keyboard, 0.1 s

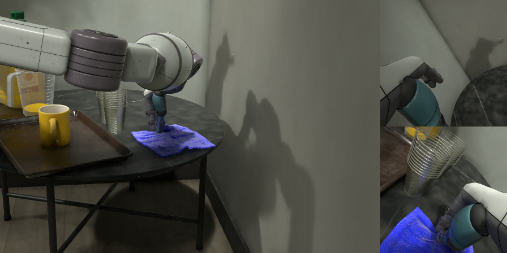R -79 578 1602, 2 100 -2, -53 3 85, 0, tips 21 47 154, 30 64 155, 6 63 154. L -423 145 1779, 10 99 10, -71 14 -69, 119, tips 21 14 152, 30 -130 154, 6 -130 154. Camera 1001, 1 34 94, 100 -4 0

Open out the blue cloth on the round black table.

R> r3 s1 thumb 0 4 -2 index 0 -2 -1 middle 0 -2 -1
